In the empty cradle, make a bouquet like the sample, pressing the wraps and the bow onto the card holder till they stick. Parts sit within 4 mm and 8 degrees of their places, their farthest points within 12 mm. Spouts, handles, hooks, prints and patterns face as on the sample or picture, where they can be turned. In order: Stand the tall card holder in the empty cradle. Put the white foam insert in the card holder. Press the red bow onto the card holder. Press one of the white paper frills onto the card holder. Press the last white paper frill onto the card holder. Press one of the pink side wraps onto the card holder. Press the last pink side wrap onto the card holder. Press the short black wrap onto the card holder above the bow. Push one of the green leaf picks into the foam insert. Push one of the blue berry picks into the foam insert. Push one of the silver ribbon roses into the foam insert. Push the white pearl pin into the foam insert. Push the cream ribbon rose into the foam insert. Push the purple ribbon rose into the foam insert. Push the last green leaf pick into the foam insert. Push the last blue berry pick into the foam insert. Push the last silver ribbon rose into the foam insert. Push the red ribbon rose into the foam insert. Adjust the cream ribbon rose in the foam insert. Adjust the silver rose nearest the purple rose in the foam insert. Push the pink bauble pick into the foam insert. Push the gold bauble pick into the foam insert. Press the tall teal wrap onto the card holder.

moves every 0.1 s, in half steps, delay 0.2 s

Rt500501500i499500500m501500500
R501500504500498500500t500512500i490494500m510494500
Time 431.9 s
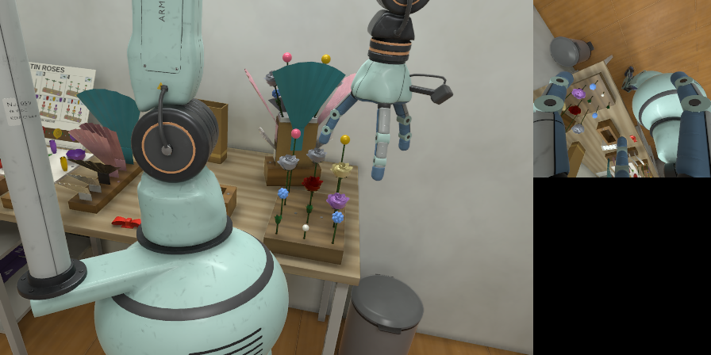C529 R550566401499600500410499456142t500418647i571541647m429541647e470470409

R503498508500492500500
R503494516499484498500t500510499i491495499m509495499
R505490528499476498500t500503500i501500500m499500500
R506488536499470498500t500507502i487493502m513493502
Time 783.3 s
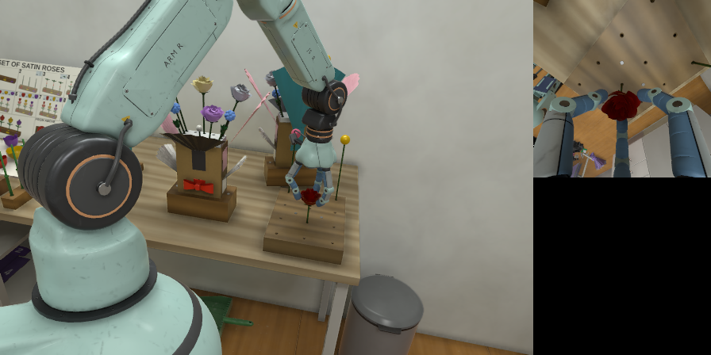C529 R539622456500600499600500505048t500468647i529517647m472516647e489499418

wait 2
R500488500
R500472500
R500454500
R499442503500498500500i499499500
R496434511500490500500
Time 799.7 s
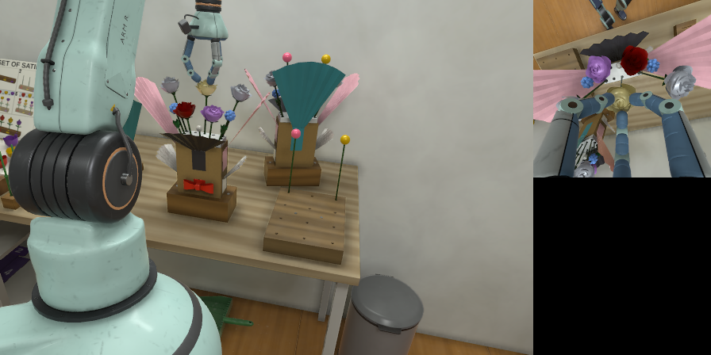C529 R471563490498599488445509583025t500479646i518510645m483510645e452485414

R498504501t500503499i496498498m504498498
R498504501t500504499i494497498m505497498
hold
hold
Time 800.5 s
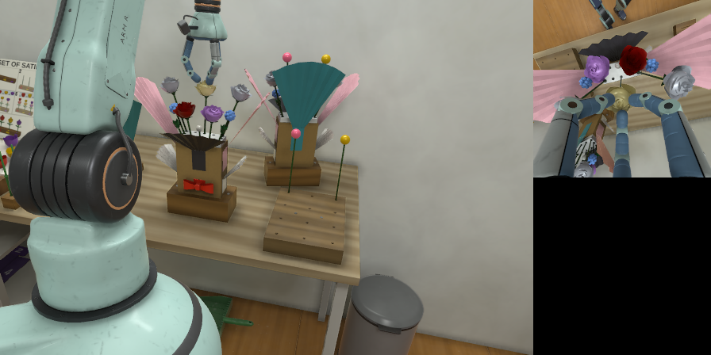C529 R470563490498599488445509583021t500480645i516510645m486508644e452485414

R500492500
R501478502t500498501i502501501m497502502
R502460504t500500501
R506450504501502502500t500498501i503502501m496502501
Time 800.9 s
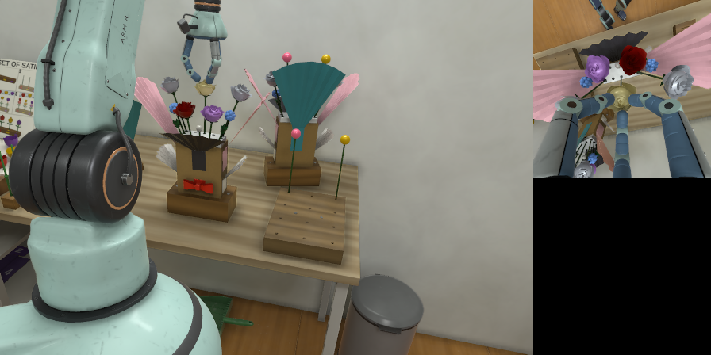C529 R470562490498599488445509583023t500479645i517510645m484509645e452485414

R521464498499506507500i502501501m497502501
R540484491499512512500i502501501
R566500484500518518500
R585506477502520521500
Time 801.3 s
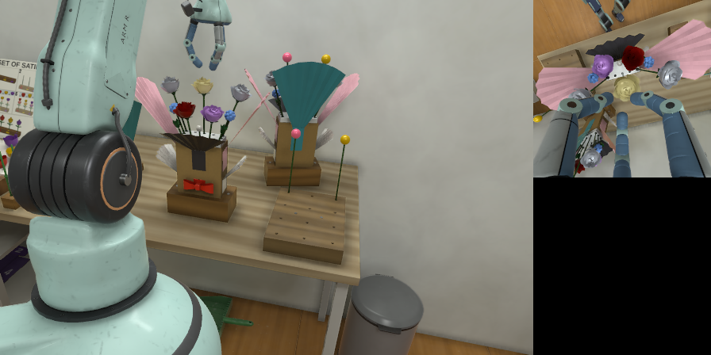C529 R472554490496599488447508584028t500477646i519511646m481511646e453484414

R586506479501522524500
R574504483501522524500
R554512486501518520500
R535520489502512513500
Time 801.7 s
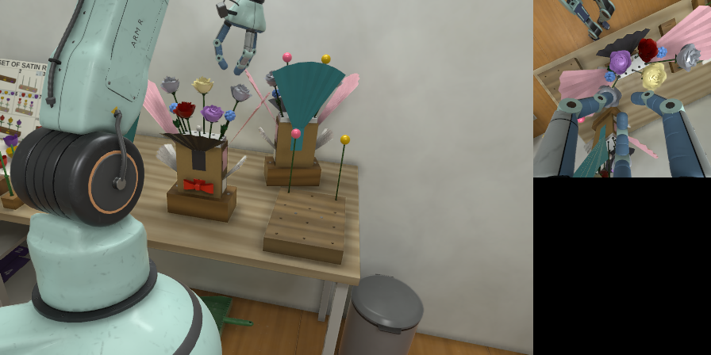C529 R490554486476597491461499592030t500477646i520512646m481512647e463486414

R512530494502508508500
R498536496
R492532497
R491522500
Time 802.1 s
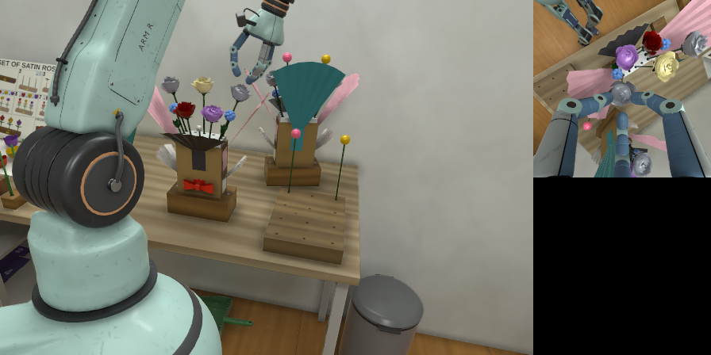C529 R496559484466594495470494595030t500477646i520512646m480512647e470488415

R493514499
R497510499
R497508499
R497508499
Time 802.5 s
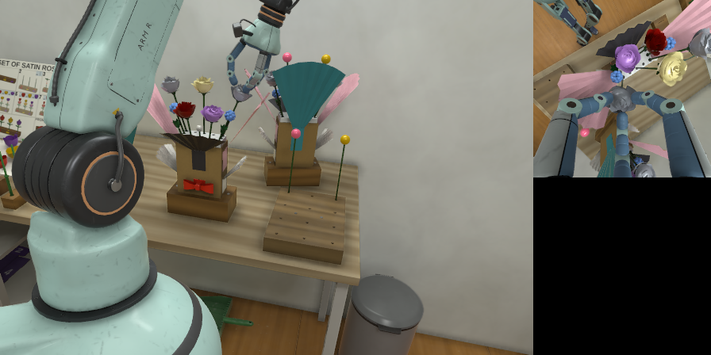C529 R494563484466594495470494595030t500477646i520512646m480512647e469488415

R498508501m500499500
R497508504i498499500
R496508504
Rt500501501i497498500
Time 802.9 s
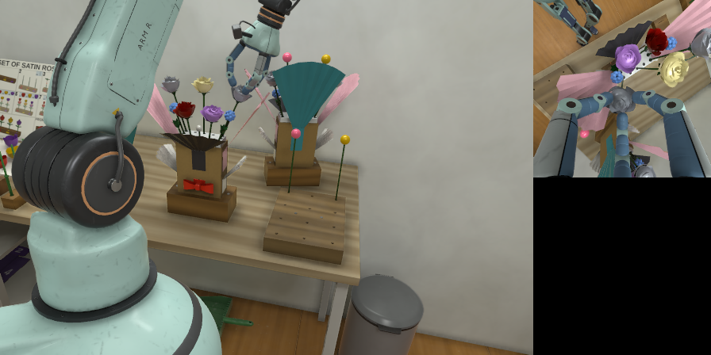C529 R494564484466594495470494595032t500477646i522513647m480512647e469488415

R496506504
R496506504
Ri498499499m501499500
hold
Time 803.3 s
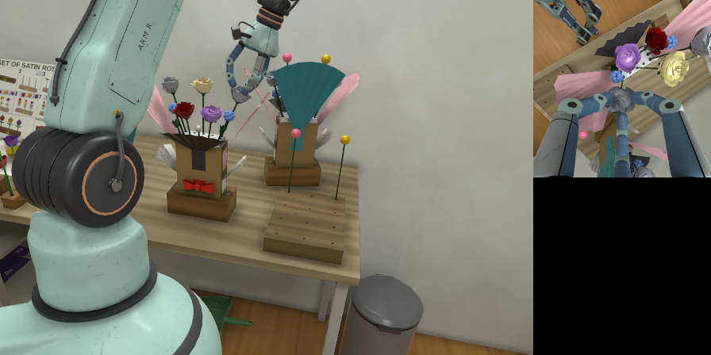C529 R493565484467594495470494595030t500477647i520512647m479512647e469488415

Rm502499500
Ri499499499
Rt500500499
Rm502500499
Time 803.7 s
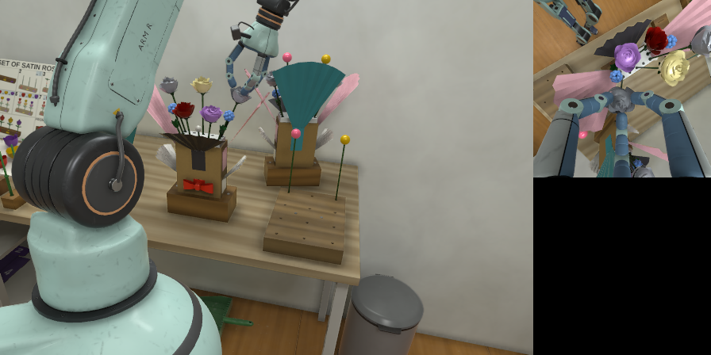C529 R493565484467594495470494595030t500477647i520511647m479511647e469488415

hold
hold
R496504502
hold
